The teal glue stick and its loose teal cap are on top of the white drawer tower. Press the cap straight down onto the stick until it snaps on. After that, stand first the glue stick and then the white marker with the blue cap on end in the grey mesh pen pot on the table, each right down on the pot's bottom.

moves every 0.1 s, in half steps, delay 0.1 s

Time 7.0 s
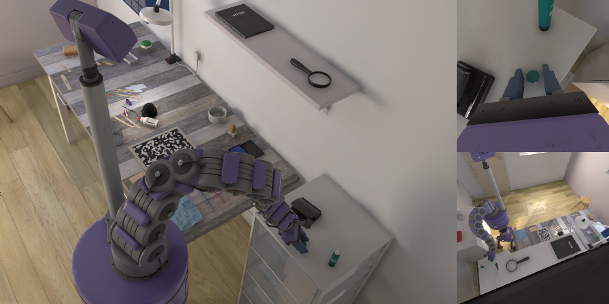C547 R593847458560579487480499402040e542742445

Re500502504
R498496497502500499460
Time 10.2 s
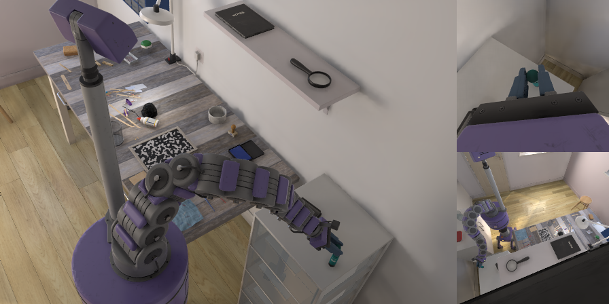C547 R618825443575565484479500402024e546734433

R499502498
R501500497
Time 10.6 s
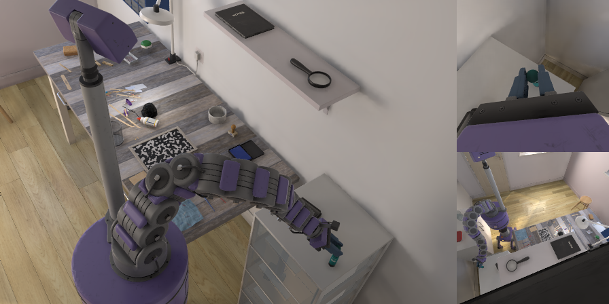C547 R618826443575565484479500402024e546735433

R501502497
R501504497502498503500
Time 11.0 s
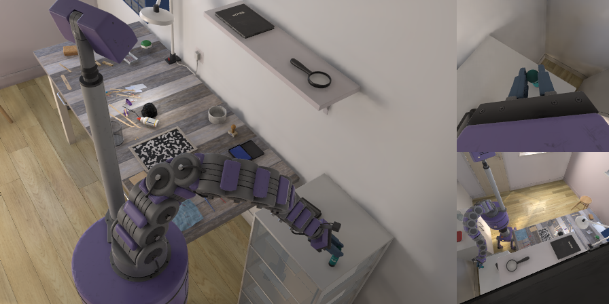C547 R619827443574566484479500402024e546736433

R499502494504502521500
R498504497505500523500
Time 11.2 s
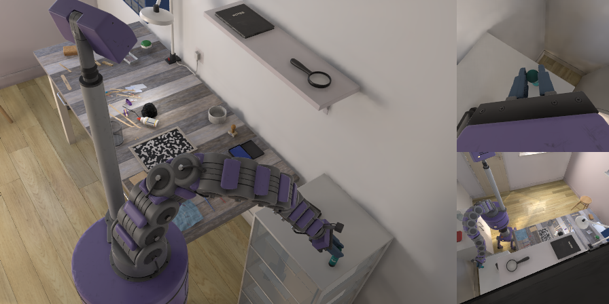C547 R619828442569570485479499402024e547734434

R496502498505500520500
R497500499504500514500
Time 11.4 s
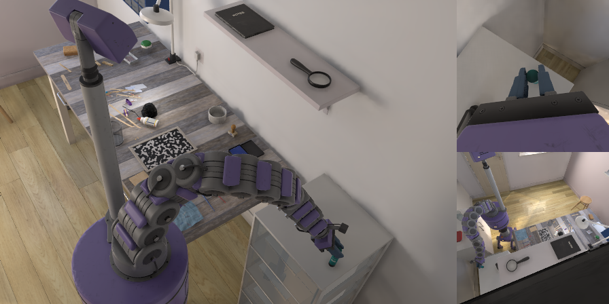C547 R619828443563576486479500402024e549731435

hold
hold
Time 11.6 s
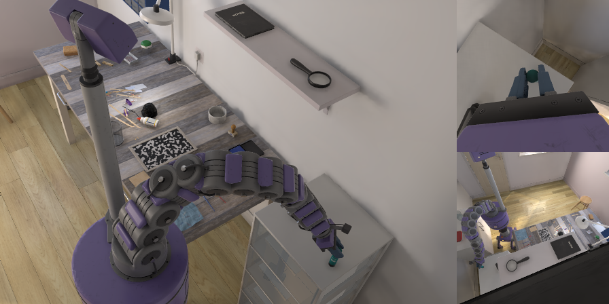C547 R619828443560579487479500402024e551729436

R498498497
hold
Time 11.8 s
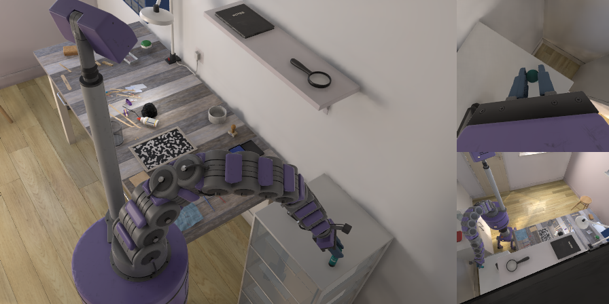C547 R619829443560579487479500402024e551729437

R498502497
R498506497
R499512498
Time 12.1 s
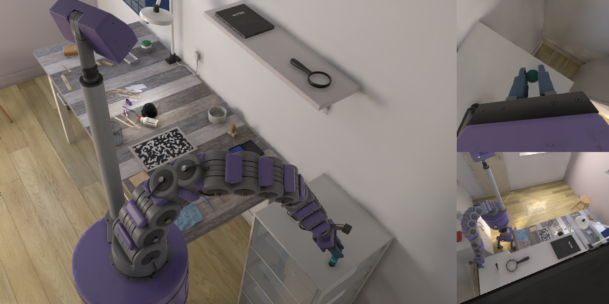C547 R619829443560579487479500402024e551729436

R499518498
R501528497
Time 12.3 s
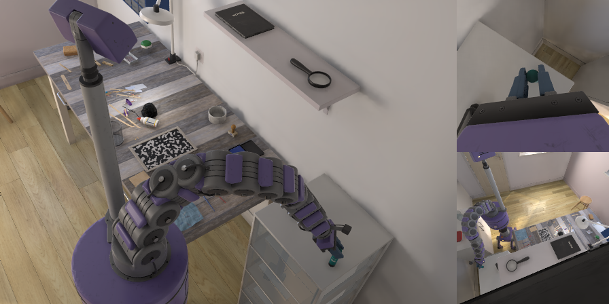C547 R619829443560579487479500402024e551730437

R501536497
R501538497
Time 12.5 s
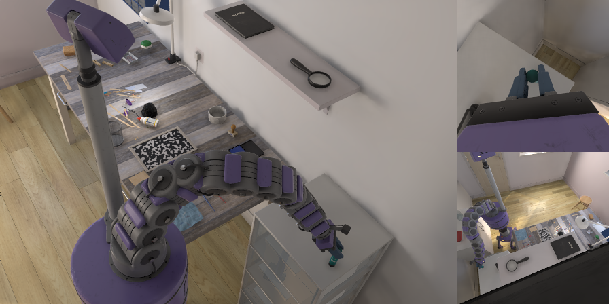C547 R619829443561578487479500402024e551731437

hold
hold
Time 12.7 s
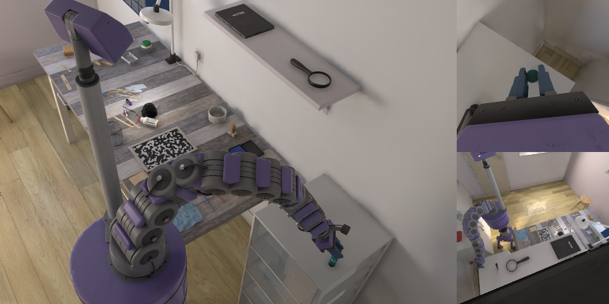C547 R619830443562578487479500402024e551732437

R500520496
R498504497
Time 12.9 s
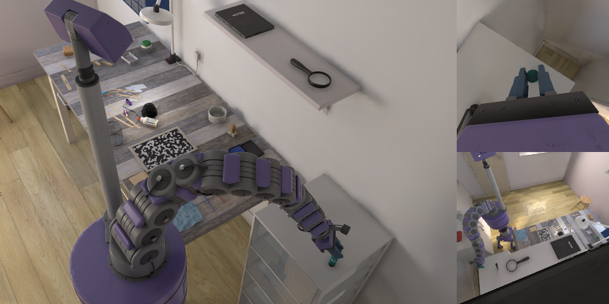C547 R619830443562578487479500402024e551732437

R497494495500500500500
R495486496497500492500
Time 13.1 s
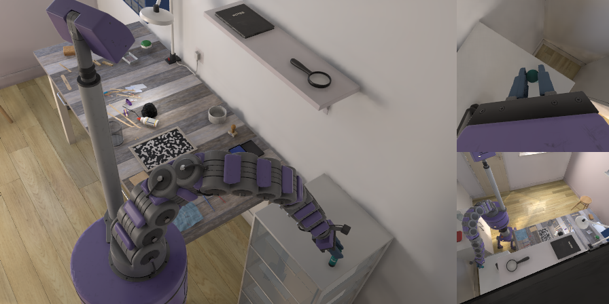C547 R619830443561578487479500402024e551731437

R493482497495500484500
R496484500495500477500
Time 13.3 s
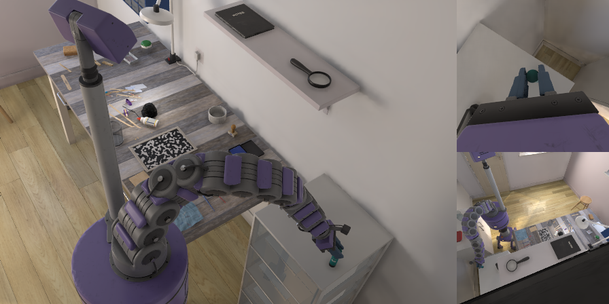C547 R619829443562577487479500402024e550731435

R497488502498500482500
hold
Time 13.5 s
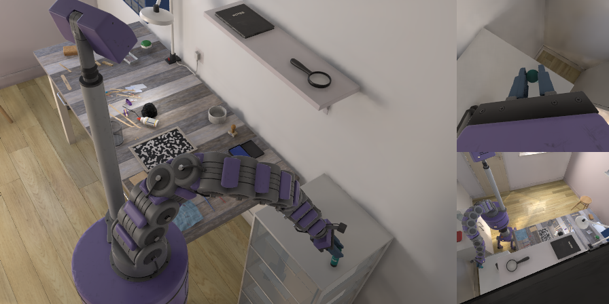C547 R619828442568572485479500402024e548733434

hold
hold
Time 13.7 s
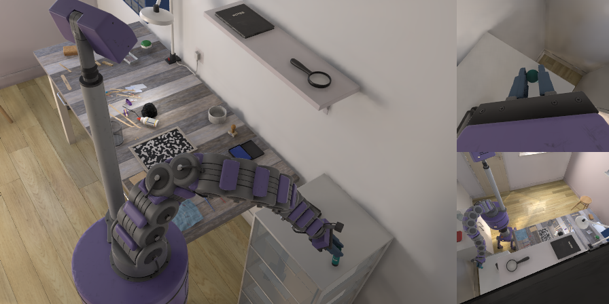C547 R618827443570569485479500402024e547734433

R497484499499500503500
R496466498501500506500e506462501
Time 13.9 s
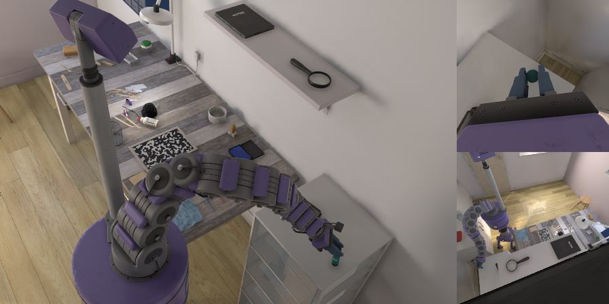C547 R618827443570569485479500402024e547734433

R490442495503498512500
R479424492504494514500
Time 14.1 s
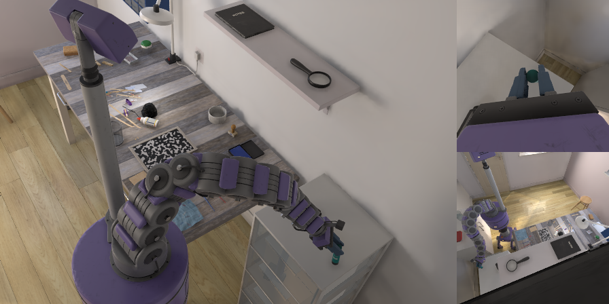C547 R618824443569571485479500402024e547730433

R453424489503488512500
R428432483501482509500
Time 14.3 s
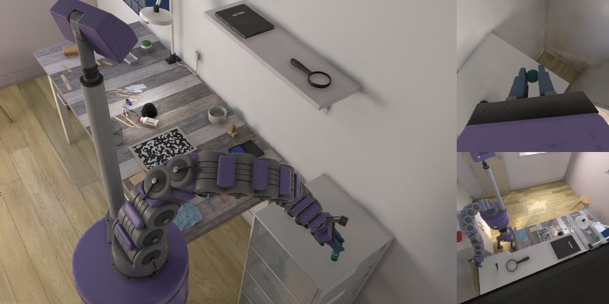C547 R616816443566574487481500402024e546721431

R410458480501480506500e454452425
R414476483501480502500
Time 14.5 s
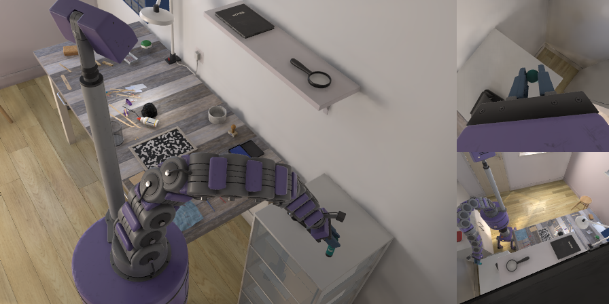C547 R609809442564576492488500401024e541713423

R435488491500484500500
R458494493500490500500
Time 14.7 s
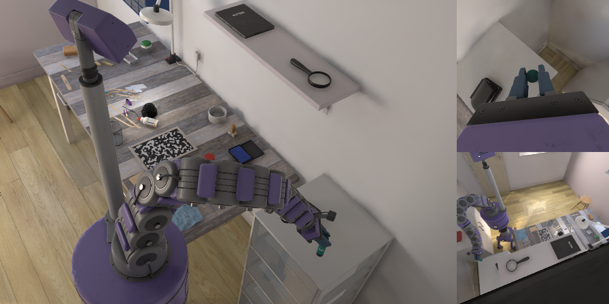C547 R599806440565576497495500400024e536710414

R481496495
R494496499501498502500
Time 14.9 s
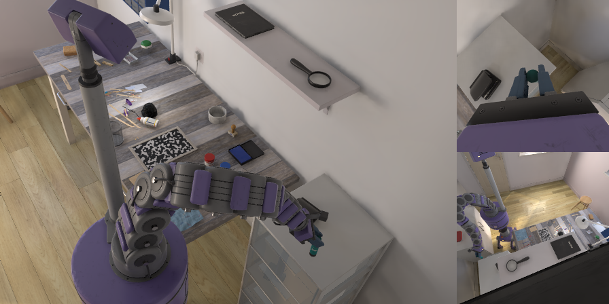C547 R594806439565576499499500400024e533710410

hold
hold
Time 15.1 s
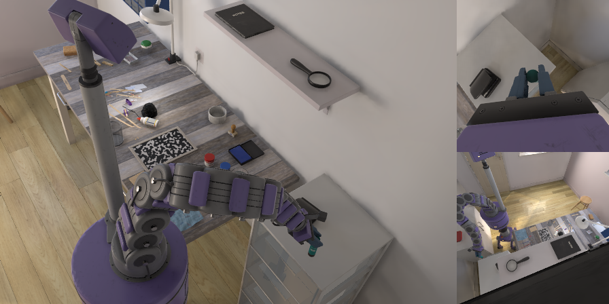C547 R594806439564577500500500400024e533710410

B499500500
B492497500
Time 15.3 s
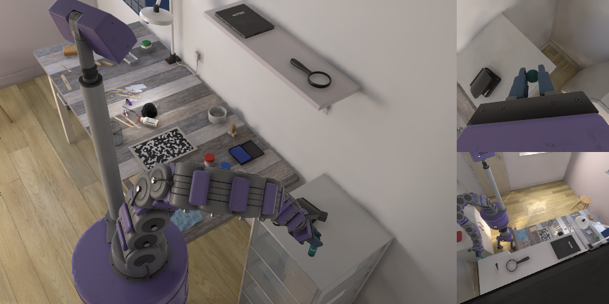C547 R594806439564577500500500400024e533710410

B479493500
B464488500
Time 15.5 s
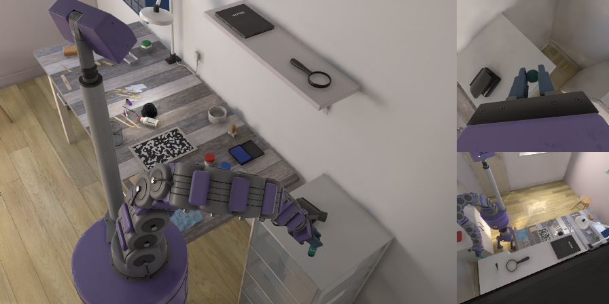C547 R593806439564577500500500400024e532710409

B453485500
B447483500
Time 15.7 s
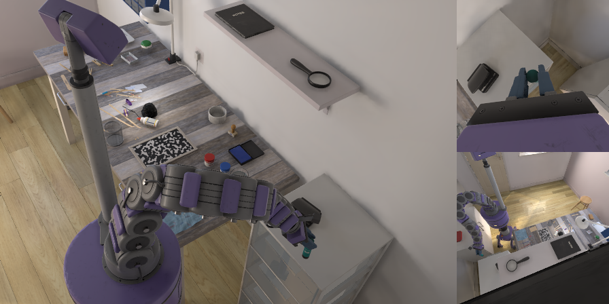C547 R586806436564577500500500400024e525710405

B447483500
B451485500
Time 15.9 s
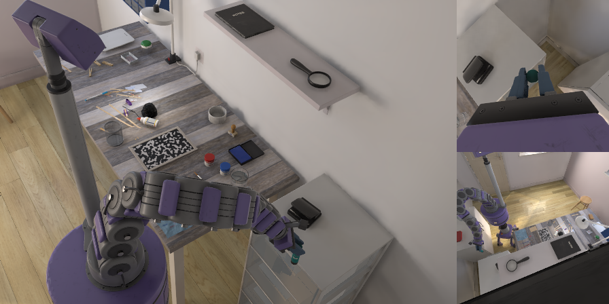C547 R575805429564577500500500400024e514710399

B460488500
B473492500
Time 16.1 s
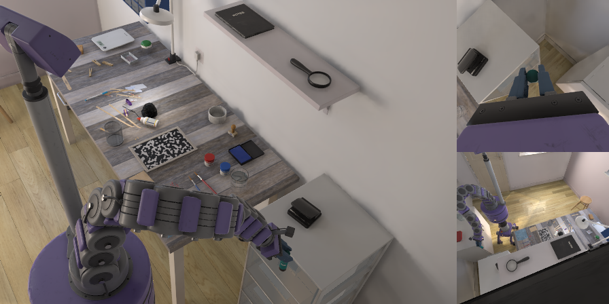C547 R565805423564577500500501400024e504710394

B487497500
B496502500
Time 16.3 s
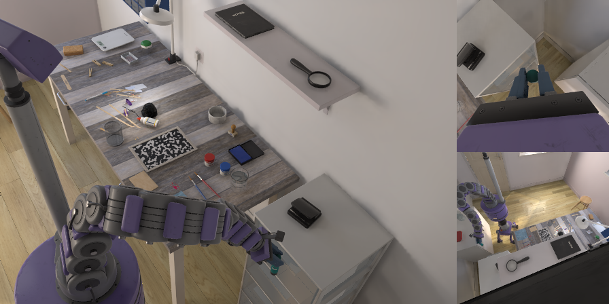C547 R559805420564577501500501400024e498710391

B497506500
B494510500
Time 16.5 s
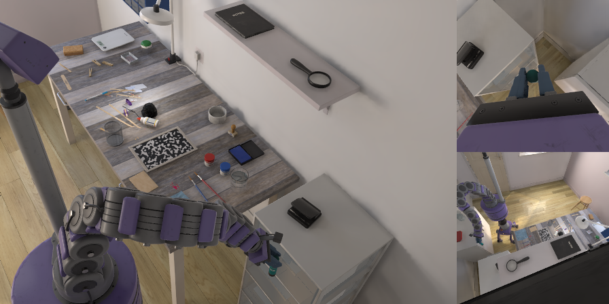C547 R558806420564577501500501400024e497710392

R492494503499500498500 B490514500
R496496500 B486518500
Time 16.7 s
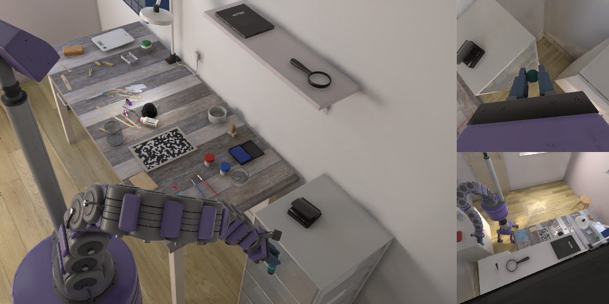C547 R557806422564577500500500400024e496710394

B483521500
B480525500
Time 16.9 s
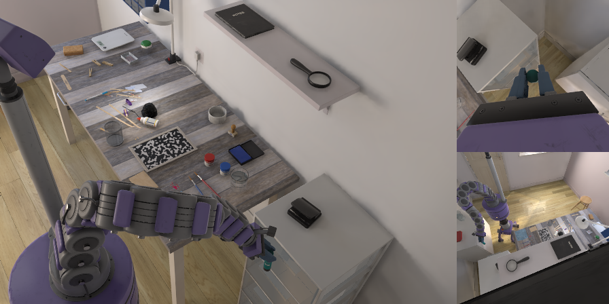C547 R553806425564577500500500400024e492710397

B477530500
B475534500
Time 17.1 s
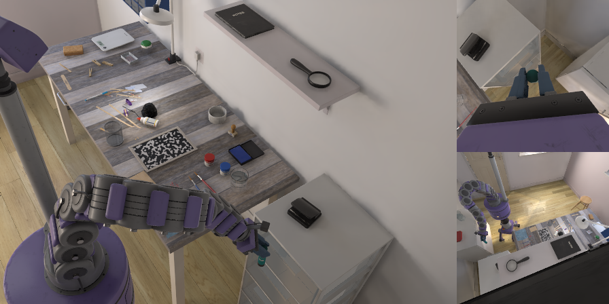C547 R548806430564577500500500400024e487710401

B472538500
B469540499
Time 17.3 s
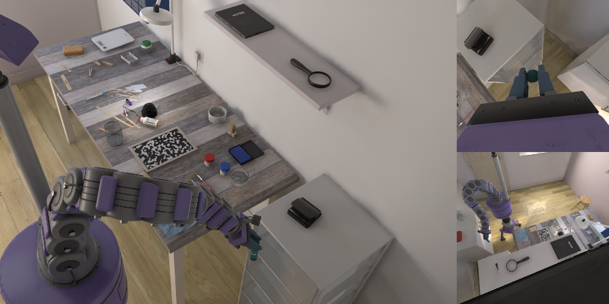C547 R542806436564577500500500400024e481710407

B467543499
B465546500
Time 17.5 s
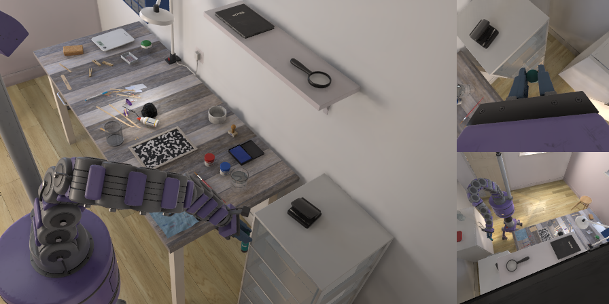C547 R534806443564577500500500400024e473710415

B463549500
B461551500
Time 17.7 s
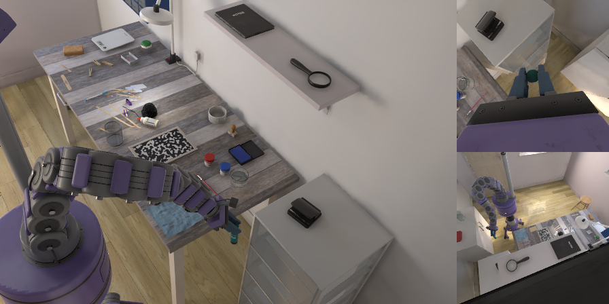C547 R525806451564577500500500400024e464710423

B459554499
B457555499
